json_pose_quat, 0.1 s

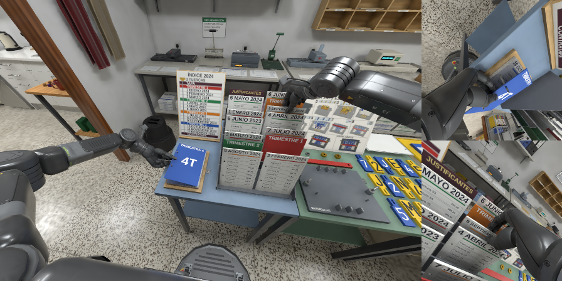R 598 -223 289, 17 -1 -99, 99 -1 17, 4, tips 15 37 124, 23 56 126, 7 57 126, -10 40 66, -21 39 60. L 458 244 57, -3 -99 -10, -5 -10 99, 0, tips 15 -41 125, 24 -53 125, 6 -53 126, -10 -42 56, -22 -42 51. Base. Head 8 45. Camera 74 12 600, 70 10 -71, 14 -99 0
{"right": {"position": [0.598, -0.223, 0.289], "rotation": [0.063, 0.709, 0.700, 0.059], "gripper": 0.004, "thumb": [0.015, 0.037, 0.124], "index": [0.023, 0.056, 0.126], "middle": [0.007, 0.057, 0.126], "ring": [-0.010, 0.040, 0.066], "little": [-0.021, 0.039, 0.060]}, "left": {"position": [0.458, 0.244, 0.057], "rotation": [0.669, 0.742, -0.030, 0.006], "gripper": 0.000, "thumb": [0.015, -0.041, 0.125], "index": [0.024, -0.053, 0.125], "middle": [0.006, -0.053, 0.126], "ring": [-0.010, -0.042, 0.056], "little": [-0.022, -0.042, 0.051]}, "base": [0.000, 0.000, 0.000], "head": [0.141, 0.786]}

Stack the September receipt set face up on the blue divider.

{"right": {"position": [0.595, -0.222, 0.289], "rotation": [0.008, 0.711, 0.703, 0.006], "gripper": 0.000, "thumb": [0.015, 0.042, 0.124], "index": [0.023, 0.050, 0.126], "middle": [0.007, 0.051, 0.126], "little": [-0.021, 0.039, 0.059]}, "left": {"position": [0.458, 0.244, 0.047], "rotation": [0.612, 0.790, -0.032, 0.005], "thumb": [0.016, -0.058, 0.118], "index": [0.022, -0.046, 0.122], "middle": [0.005, -0.043, 0.121], "ring": [-0.010, -0.043, 0.056], "little": [-0.021, -0.042, 0.051]}}
